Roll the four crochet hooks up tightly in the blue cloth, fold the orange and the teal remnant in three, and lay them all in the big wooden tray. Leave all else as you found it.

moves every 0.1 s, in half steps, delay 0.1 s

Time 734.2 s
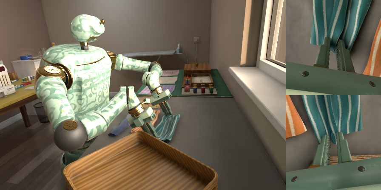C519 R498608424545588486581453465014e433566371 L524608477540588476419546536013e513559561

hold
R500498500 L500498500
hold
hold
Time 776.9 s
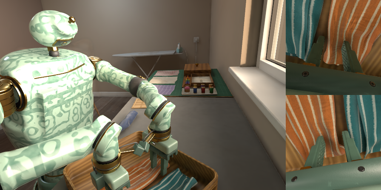C519 R464607347499600507562506421033e401549309 L497607373494600502436494576033e486554443

hold
R498488501499500498500 L498486501499500498500
R498474501 L498472501496500498500
R497458502496500498500 L497458502495500496500
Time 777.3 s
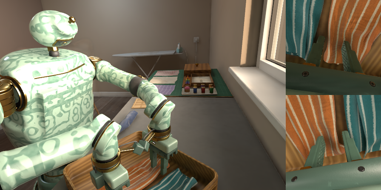C519 R464606347500600506562505421033e401549308 L497605373494600502436495576033e486554443

R496450505496500498504 L494450506497500495504
R494446509496500498500 L492446510498500497500
R490448511 L491448513497500499506
R490454514497500499500 L488454515497500499500
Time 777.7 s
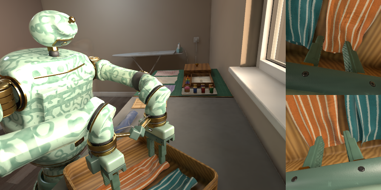C519 R463595349502600504562502421037e401544308 L496595374497600499436499577039e490549446

R490460514497500499503 L490460514
R491470513499500498500 L490470511
R492480510 L492480510500500500500
R494490506 L494490506
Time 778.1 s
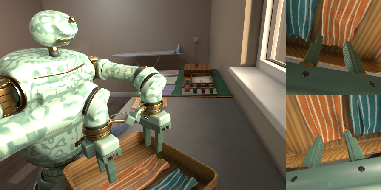C519 R461588351503600502562500421040e401538308 L494587377497600498436500576039e493545449

hold
R500498500 L500498500
hold
R500498504 L499498503499500498503
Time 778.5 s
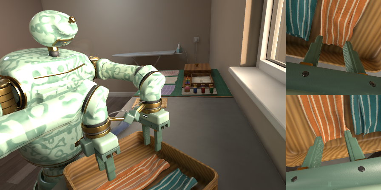C519 R461587352503600503562500421040e401538308 L494587377497600498436500577039e493544450

R503500519500498500500 L496500517498498501500
R506500539500494500503 L494500535497494502500
R511500562501490497500 L492502555495492503500e531518561
R514500579502488496500 L492502569493490504503
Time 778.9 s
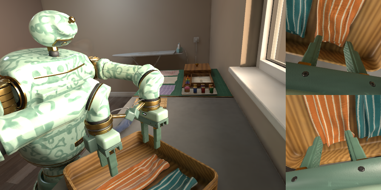C519 R462587357503600503564500423043e404538309 L493587382497600496434501575042e496545454

R514502586503486498500 L490502577493488507500
R515502587503486498504 L488500578493486507500
R512502587503486498500 L488502578494488506500
R512502587505486497500 L489502576495488508504
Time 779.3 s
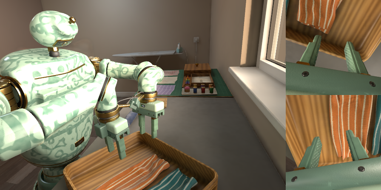C519 R465588376504600505571500430047e417538314 L491587398494599489427503568045e503548472

R515502587505486497500 L489502576495488508500
R515500587503488498503 L490502577494488506500
R514500586503488498500e557510554 L488502578493488507500e496518590
R514500586505486497500 L488502578493488507503e491518591
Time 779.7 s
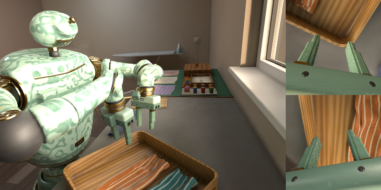C519 R469588394505600508578501437050e430538324 L489588415491598484421503561049e505550491

R514502586505486497500 L490502577494486506500e487512591
R514502586502486496504 L490502577494488506500
R514502586502486496500 L489502576494488506500
R514502586503486498500 L489502576494488506504
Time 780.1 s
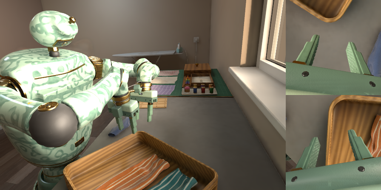C519 R472589413506599511584500446054e442540337 L487589431489597478416503553052e502553511

R514502586505488497500 L489502576494488506500
R514502586505488497503 L489502576494488506500
R512500575502488496500e524514565 L491500567494490506500
R511500562502490496500 L493500556494492506500
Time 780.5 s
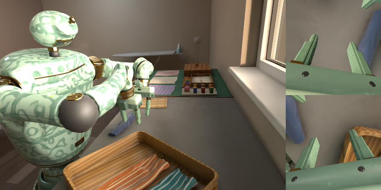C519 R475589431506599514589501454057e450541353 L485589448487595472411502545056e494553531

R508500547503492498500 L493500542498492504500
R504500533503494498500 L495500529498494501500
R503500517 L498500515498498501500
hold
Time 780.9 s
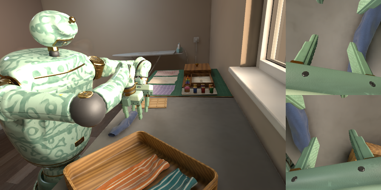C519 R477589440507599516591500459057e453543362 L484589456487594468409501541056e485550543

R500498500500500500500
hold
hold
hold
B494504504
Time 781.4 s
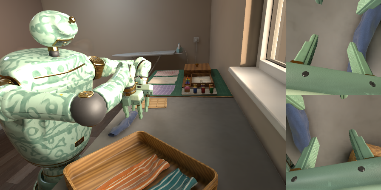C519 R477589441507599516591500459057e453543363 L484589456486594468409501541056e485550544

B485511511
B477519518
B472523523
B470523523
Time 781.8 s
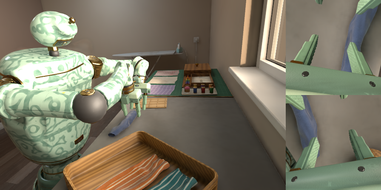C519 R474589450507598516592500462057e452543371 L480589465487594468408500538056e479550554

B473520520
B481515515
B491508508
hold
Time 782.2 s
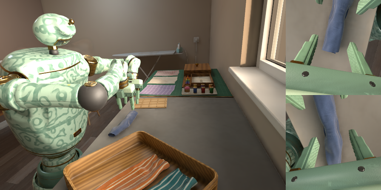C519 R467589469506599516595500468057e450543388 L472589484489594467405501533056e465550572

hold
hold
hold
hold
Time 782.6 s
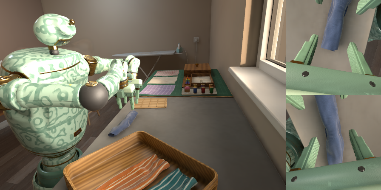C519 R467589469506599516595500468057e450543389 L472589485489594467405501532056e465550573

R499500498
hold
hold
R497506499 L497506499
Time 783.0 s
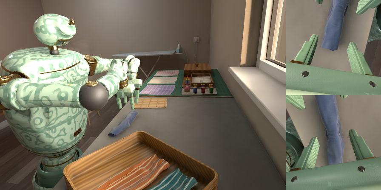C519 R467589469506599516595500468057e450543389 L472589485489594467405501532056e465550573

R497514499 L497514499
R496524498 L498522497
R494530499500502500500 L498528497500502500500
R494532499 L497532499
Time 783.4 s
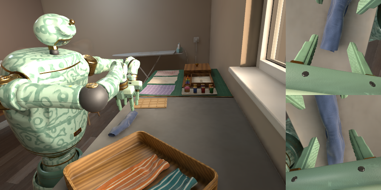C519 R466592469506599516595500468057e450545389 L472592485489594467405500532056e465551573

R496532498500502500500 L497532499
R496534498 L497532499
R497534499 L499532498
R498532501 L500532500
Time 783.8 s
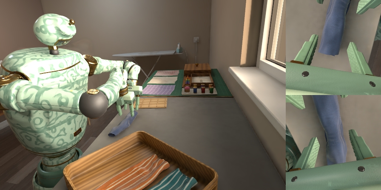C519 R466600469506599516594500466057e449550388 L471599484489594467406500533056e464554573

R498532501 L498530501
R498528501 L498528501
R500524500 L498524501
R499518498 L497518499
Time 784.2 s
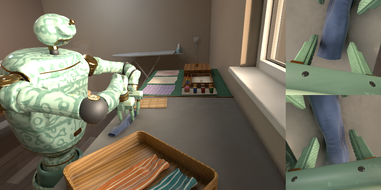C519 R466607469506599516594500466057e448555389 L472606484489594467406500533056e463557573

R499512498 L499512498
R498506501 L500506500
hold
hold
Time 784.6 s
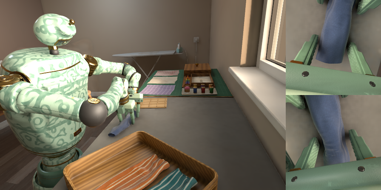C519 R466610469506599516594500466057e448557389 L471609484489594467406500533056e462558573

hold
R499498498500500500497 L500498500500502500497
hold
R500500500500500500497 L499498498500500500497
R498500501
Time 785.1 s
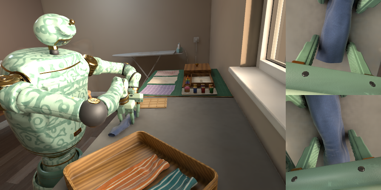C519 R466610469506599516594500466054e448557389 L472609484489594467406500534053e462558573

L498500501
hold
hold
R500498500500500500497 L499498498500500500497
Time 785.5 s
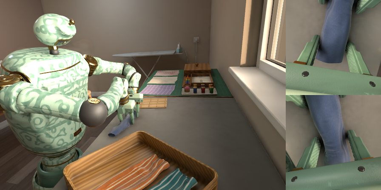C519 R465610469506599516594500466053e448557389 L471609484489594467406500534050e462558573

hold
R500498500500500500497
hold
R497500499500500500497 L500500500500500500497
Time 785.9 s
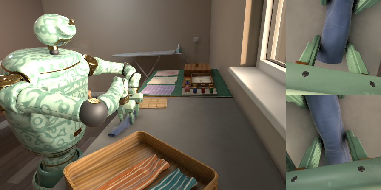C519 R466610469505599516594500466047e448557389 L471609484489594467406500534047e462558573

hold
L498500501500500500497
R500498500500500500497
L498498501500500500497
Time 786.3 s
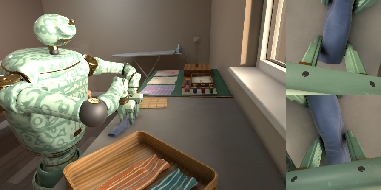C519 R465610469505599516594500466044e448557389 L472609484488594468406500534041e462558573

R500498500502500499497
L500498500500500500497
hold
hold
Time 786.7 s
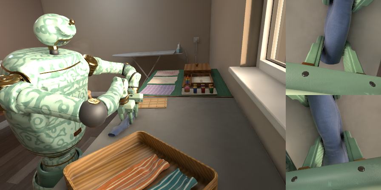C519 R466610469506598517594500467038e448557388 L471609484488594468406500534035e462558573

hold
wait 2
L499500498500500500503
hold
L498500501500500500497
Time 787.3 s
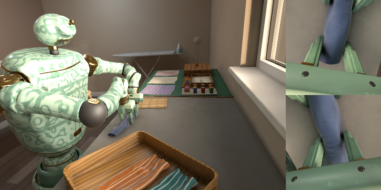C519 R466610469506598517594500466038e448557388 L472609484488594467406500534038e462558573

R498500501 L498498501
hold
hold
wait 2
L500500500500500500503
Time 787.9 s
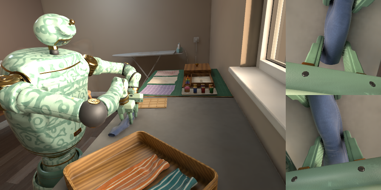C519 R466610469506598517594500466038e448557388 L471609484488594467406500534035e462558573

hold
L498500501500500500497
L498498501
hold
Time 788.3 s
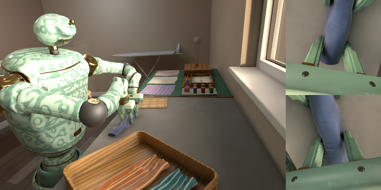C519 R466610469506598517594500466038e448557388 L472609484488594467406500534035e462558573

hold
hold
hold
L499500498500500500503
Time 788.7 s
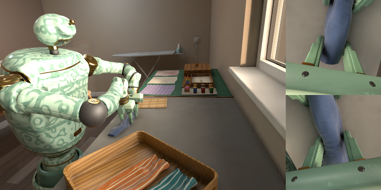C519 R466610469506598517594500466038e448557388 L471609484488594467406500534035e462558573

hold
L500498500502500499497
L498498501
L498500501500500500500
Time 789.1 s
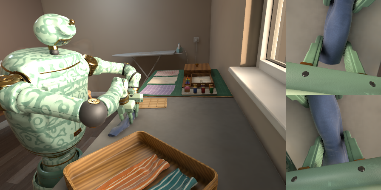C519 R466610469506598517594500466038e448557388 L472609484488594468406500534035e463558573

hold
hold
hold
hold
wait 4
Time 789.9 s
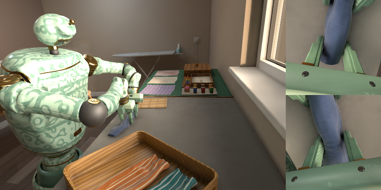C519 R466610469506598517594500466038e448557388 L472609484488594468406500534035e462558573

hold
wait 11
R500498500500500500497 L499498498500500500497
hold
R500500500500500500497
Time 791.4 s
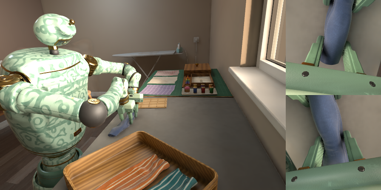C519 R466610469506598517594500466035e448557388 L471609484488594468406500534032e463558573

hold
hold
R497498499500500500497 L498500501500500500497
hold
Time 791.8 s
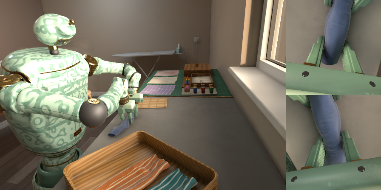C519 R466610469506598517594500466032e448557388 L471609484488594468406500534032e463558573

hold
R500500500
hold
hold
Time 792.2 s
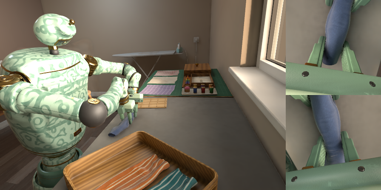C519 R466610469506598517594500466029e448557388 L471609484488594468406500534029e462558573

hold
hold
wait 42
R500500500499500498497 L500498500500500500497
hold
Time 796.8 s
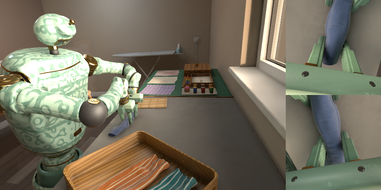C519 R466610469506598517594500467029e448557388 L471609484488594468406500534029e462558573

L498500501500500500497
L498500501
hold
hold
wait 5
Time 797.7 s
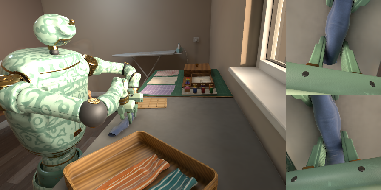C519 R466610469506598517594500467028e448557388 L472609484488594468406500534027e462558573

hold
hold
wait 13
R499494498 L498494501
R500486500500502500500e501498502 L500488500
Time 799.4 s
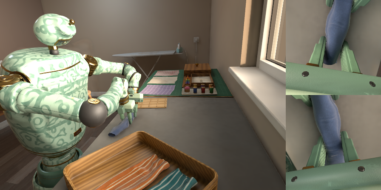C519 R466610469506598517594500467028e448557388 L471609484488594468406500534027e462558573

R500480500 L500480500
R497476499 L498476501
R499472498499500503500 L500474500
R500472500 L500474500501502502500
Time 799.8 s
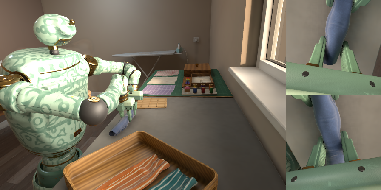C519 R465606469506598517594500466028e448556388 L471605484488594468406500534026e463557573

R500474500501502502500 L500474500502502503500
R499474498502502503500 L499474498500500504500
R501472497 L498474497500500504500
R501472497502500503500 L501474497
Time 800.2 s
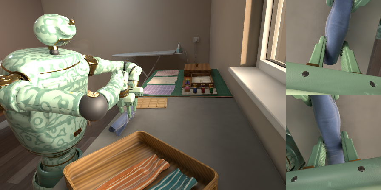C519 R465600468503598517594503466028e449552388 L472599484486594468406497534026e465555572

R501472497 L501474497502500503500
R502474496500500504500 L501474497
R502476496 L501476497501500502500
R502480499501500502500 L501480497499500503500
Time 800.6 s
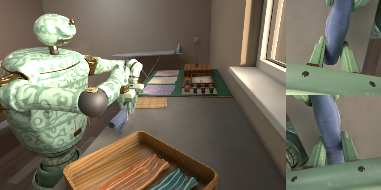C519 R466594468500598518594506466028e449548387 L472594484484594470406495534026e467553571

R501486497 L498486497499500503497
R501490497500500500497 L498490497501500502500
R500494500 L499494498
R500496500500502500500
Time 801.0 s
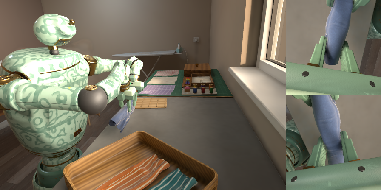C519 R466592467499598518594507467027e449546387 L472591483482594470406493534025e468552570

R500498500
hold
hold
hold
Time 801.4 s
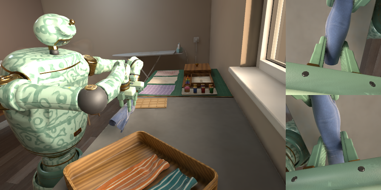C519 R466592467499598519594507466027e450545387 L472591483482594470406493534025e468552569

hold
hold
hold
hold
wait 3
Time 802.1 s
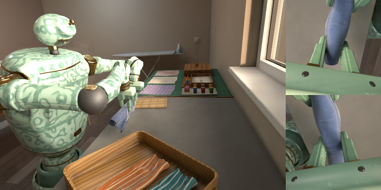C519 R466592467499598519594507466027e450545387 L472591483482594470406493534025e468552569

hold
hold
hold
hold
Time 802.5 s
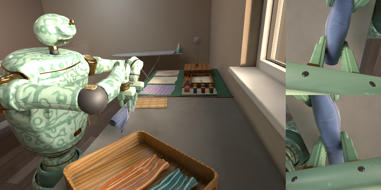C519 R466592467499598519594507466027e450545387 L472591483482594470406493534025e468552569

hold
hold
hold
hold
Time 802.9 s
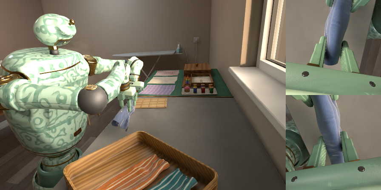C519 R466592467499598519594507466027e450545387 L472591483482594470406493534025e468552569

hold
hold
hold
hold
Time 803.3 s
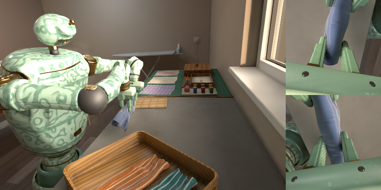C519 R466592467499598519594507466027e450545387 L472591483482594470406493534025e468552569

hold
hold
hold
hold
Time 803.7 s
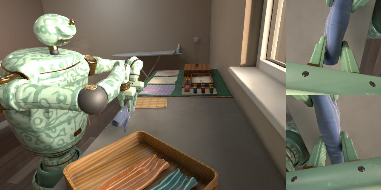C519 R466592467499598519594507466027e450545387 L472591483482594470406493534025e468552569

hold
hold
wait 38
R501490497 L501490497500502500500
R501480494501502502500 L501480494501502502500
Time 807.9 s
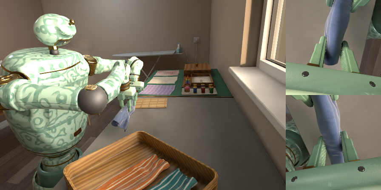C519 R466592467499598519594507466027e450545387 L472591483482594470406493534025e468552569

R501470490 L502470489499502503500
R501466487501504502500 L503464486500504504500
R502464485499504503500 L502464485500504504500
R501468483500504504500 L502468480500504504500
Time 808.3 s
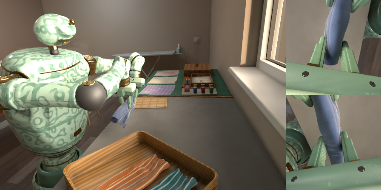C519 R467585465498598519593509464027e449541385 L473585481479593471407490536025e471550566

R501472478502506503500 L502470477501506502500
R501474476501508502500 L503472475501508502500
R499476472501508502500e494490475 L502474470499508503500
R500476469501508502500e492492472 L503476467499506503500
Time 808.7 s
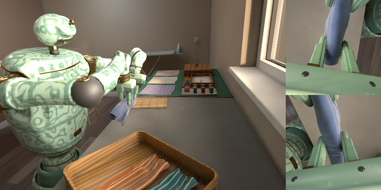C519 R467579460497598520591511461027e449537381 L474578476476593473409488540025e477548560

R498480466501508502500 L501478464501506502500
R496480464501508502500 L500480462501508502500
R498484463499508503500 L502484461499508503500
R498488463499508503500 L502488461499508503500
